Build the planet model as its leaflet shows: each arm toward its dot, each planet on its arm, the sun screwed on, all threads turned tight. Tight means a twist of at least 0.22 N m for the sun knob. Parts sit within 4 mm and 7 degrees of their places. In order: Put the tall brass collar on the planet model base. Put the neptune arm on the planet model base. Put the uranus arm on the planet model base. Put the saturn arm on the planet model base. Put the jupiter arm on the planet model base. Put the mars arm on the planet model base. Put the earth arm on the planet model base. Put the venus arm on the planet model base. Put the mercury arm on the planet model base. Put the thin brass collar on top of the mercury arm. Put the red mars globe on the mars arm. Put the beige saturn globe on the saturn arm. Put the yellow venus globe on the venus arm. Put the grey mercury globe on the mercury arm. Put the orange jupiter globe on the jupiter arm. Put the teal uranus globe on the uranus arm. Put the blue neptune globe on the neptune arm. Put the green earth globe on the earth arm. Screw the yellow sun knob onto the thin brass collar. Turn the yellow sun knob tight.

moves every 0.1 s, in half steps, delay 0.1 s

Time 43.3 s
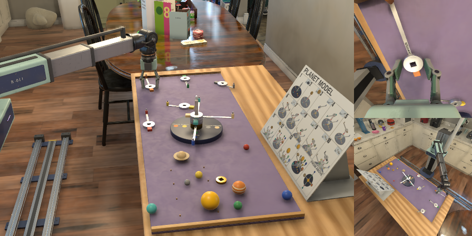C528 R464700710500600500600500497054e445643692

hold
R500500500499500502460
R500500500499500502460
R500500500500500500490
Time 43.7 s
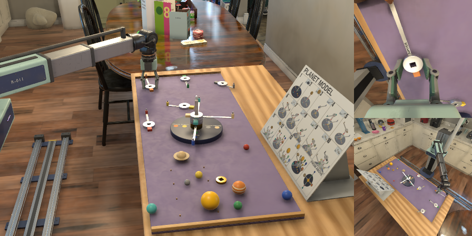C528 R464701710500600500600500497047e446644693

R500500500500500500490
R500500500500500500490
hold
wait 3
R500470500
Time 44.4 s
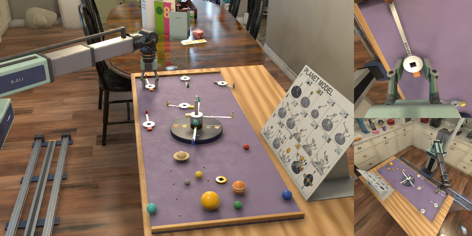C528 R464701710500600500600500497046e446644693

R503440495500498500500
R516418470500490500500
R529418439500480500500
R544434410500470500500
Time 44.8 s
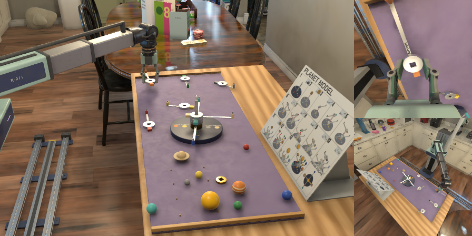C528 R465691707500600500600500500046e446637692

R552448394500464500500
R554458386500460500500
R558462383500460500500
R556462383500460500500
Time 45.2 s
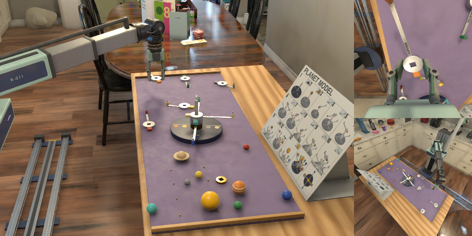C528 R474682690500600500598500520046e453628677

R558462383498460499500
R558462383498460499500
R557462381498460499500
R557462381500460500500
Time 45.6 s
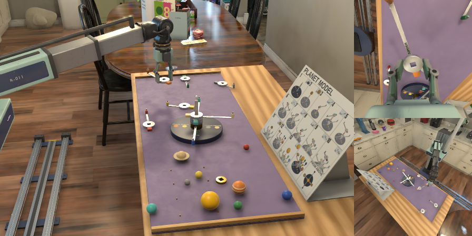C528 R483676670500600500591500542046e461623660

R556462383500460500500
R558462383500460500500
R558462383498460499500
R558464383498460499500
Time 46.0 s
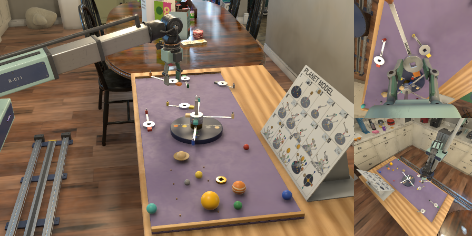C528 R493670650500600500578500562046e469617642

R558462383498460499500
R556462383500460500500
R556462383500460500500
R556466383500460500500
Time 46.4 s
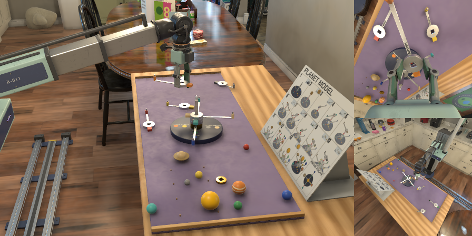C528 R502663631500600500562500579046e478612625

R557472385498460499500
R552486394498464499500
R545500408498468499500
R528506440500480500500
